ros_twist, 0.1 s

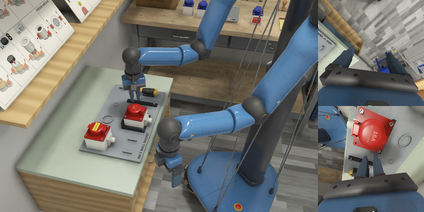R 509 -249 109, 0 0 -100, 98 -21 0, 17. L 569 172 122, 0 0 -100, 0 100 0, 94. Base. Camera 868 694 1025, -33 -64 -69, -89 46 -1

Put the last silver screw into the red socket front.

right_twist: {linear: {x: -0.164, y: -0.012, z: -0.047}, angular: {x: 0.00, y: -0.02, z: -0.63}}
right_gripper: {position: 0.017}
left_twist: {linear: {x: 0.000, y: 0.000, z: 0.000}, angular: {x: 0.00, y: 0.00, z: 0.00}}
left_gripper: {position: 0.094}
cmd_vel: {linear: {x: 0.000, y: 0.000}, angular: {z: 0.00}}
